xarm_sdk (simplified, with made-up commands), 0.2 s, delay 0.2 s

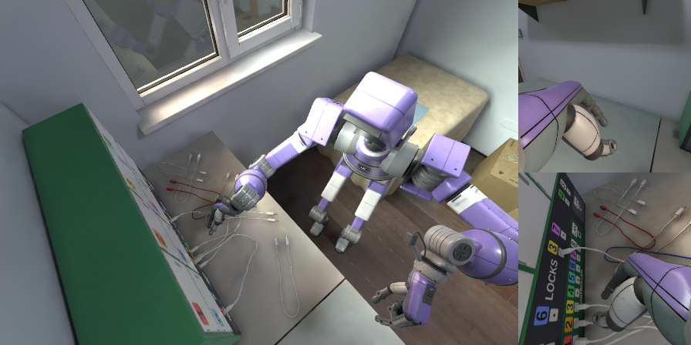R 600 -355 131, 82 -3 -57, -39 -75 -53, 12, tips 15 28 125, 15 66 126, 6 43 74, -10 40 66. L 540 202 302, 43 -44 -79, -85 -50 -18, 13, tips 15 -27 124, 15 -67 125, 6 -44 74, -10 -40 66. Base. Camera 717 36 1006, -40 -37 -84, -59 81 -7
right.set_servo_cartesian([599.6, -354.9, 130.9, -137.0, -39.4, -58.2])
right.set_gripper_position(108)
right.move_thumb(14.8, 27.6, 124.5)
right.move_index(14.8, 66.5, 125.8)
right.move_middle(6.5, 43.1, 73.7)
right.move_ring(-10.0, 40.5, 65.7)
left.set_servo_cartesian([539.8, 202.0, 301.6, -166.8, -35.7, -67.3])
left.set_gripper_position(113)
left.move_thumb(15.2, -27.3, 124.1)
left.move_index(15.1, -66.5, 125.2)
left.move_middle(6.4, -43.6, 74.1)
left.move_ring(-9.9, -39.7, 66.1)
base.move(0.0, 0.0, 0.0)

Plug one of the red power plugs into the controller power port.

right.set_servo_cartesian([561.9, -439.4, 127.6, -146.9, -43.5, -59.7])
right.set_gripper_position(105)
right.move_thumb(15.0, 27.7, 124.5)
right.move_index(14.6, 66.2, 125.7)
right.move_middle(6.4, 43.4, 73.9)
right.move_ring(-10.0, 40.9, 65.4)
left.set_servo_cartesian([539.8, 201.6, 301.8, -166.8, -35.6, -67.3])
left.set_gripper_position(115)
left.move_thumb(15.6, -26.4, 124.4)
left.move_index(14.9, -66.2, 125.1)
left.move_middle(6.3, -43.8, 74.3)
left.move_ring(-9.9, -40.0, 66.7)
base.move(-0.1, 0.0, 0.0)
